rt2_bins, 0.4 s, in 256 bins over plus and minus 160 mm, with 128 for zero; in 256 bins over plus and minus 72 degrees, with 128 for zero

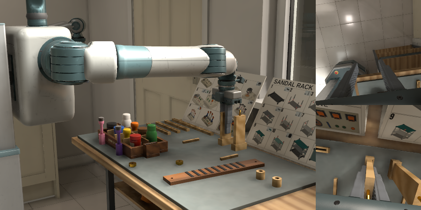R 751 -97 72, 0 0 -100, 0 -100 0, 13. L 385 531 224, 0 0 -100, 100 0 0, 54. Base. Camera -323 -1367 541, 50 84 -22, 86 -52 -1

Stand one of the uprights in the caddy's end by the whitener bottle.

0 128 128 138 128 128 128 241 128 128 128 128 128 128 148 128 128 128
